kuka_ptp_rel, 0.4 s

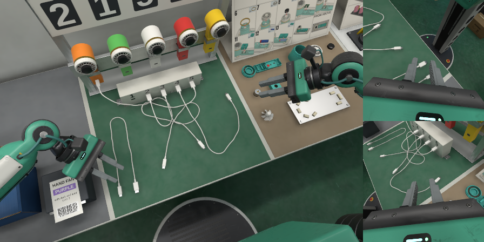R joints 88 86 -87 126 -65 46 -32, 490 -285 167, 35 68 -65, 89 -46 0, 27. L joints 97 62 -104 114 -40 78 -92, 406 205 123, -53 -56 -64, -72 69 0, 27. Torso joints 539. Base. Camera 253 84 766, 34 -15 -93, -34 -94 3

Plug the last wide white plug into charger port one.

R: PTP_REL {A1 -0.06, A2 4.61, A3 1.82, A4 -3.65, A5 10.98, A6 8.19, A7 -14.82}
L: PTP_REL {A1 -0.74, A2 -9.76, A3 -0.91, A4 -4.80, A5 -0.69, A6 7.90, A7 -9.13}
SET_torso({t1 -1.4})
